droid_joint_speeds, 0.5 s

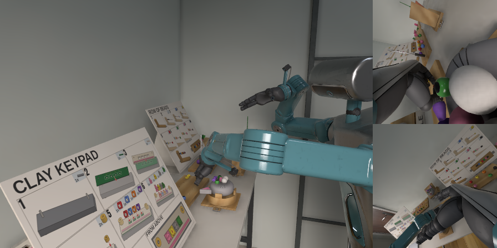R joints 96 52 -16 144 78 -86 149, 478 -127 313, 30 95 -12, 86 -32 -39, 96, tips 15 -12 123, 21 106 124, 4 106 125. L joints 125 22 -106 92 76 -36 -10, 677 -7 16, 50 7 -86, -14 99 0, 0, tips 18 -34 106, 19 -56 108, 7 -43 71. Torso joints 63. Camera 451 915 408, 27 -95 -18, -96 -27 0

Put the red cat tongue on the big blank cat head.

[0.00, 0.00, 0.00, 0.00, 0.00, 0.00, 0.00, 0.00, 0.000, 0.000, 0.000, 0.000, 0.000, 0.000, 0.000, 0.000, 0.000, 0.11, 0.10, 0.07, 0.13, 0.13, -0.10, -0.08, 1.00, 0.000, 0.000, 0.000, 0.000, 0.000, 0.000, 0.000, 0.000, -0.006, 0.000]
